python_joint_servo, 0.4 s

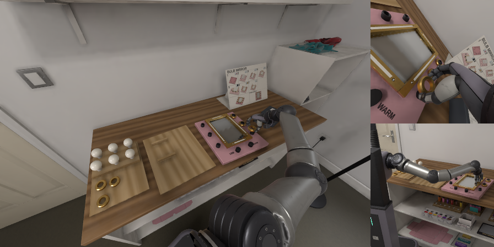R joints 130 115 73 61 -91 -69 -40, 255 -692 86, 0 -1 -100, 96 -27 1, 42, tips 13 11 105, 20 66 105, 6 65 106, -8 34 54. Torso joints 701. Base. Head -40 43. Camera 113 -57 600, 56 -47 -68, -64 -76 0
arm.servo_j([2.267, 1.999, 1.267, 1.058, -1.584, -1.203, -0.705])
arm.gripper.move(0.042)
arm.move_thumb(0.013, 0.011, 0.105)
arm.move_index(0.020, 0.066, 0.105)
arm.move_middle(0.006, 0.065, 0.106)
arm.move_ring(-0.008, 0.034, 0.054)
torso.move(0.701)
base.move(0.000, 0.000, 0.000)
head.move(-0.700, 0.749)

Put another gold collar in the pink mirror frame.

arm.servo_j([2.328, 1.958, 1.167, 0.899, -1.539, -1.151, -0.803])
arm.gripper.move(0.039)
arm.move_thumb(0.013, 0.013, 0.105)
arm.move_middle(0.006, 0.063, 0.105)
